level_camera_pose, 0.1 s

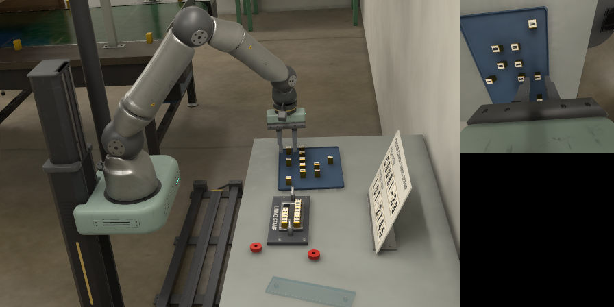R 90 907 1753, 0 100 0, -100 0 8, 30. Base. Camera 977, -4 46 89, 100 9 0
R522727688500600500400500508030 B500500500

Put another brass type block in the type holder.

R523731691500600500400500508030
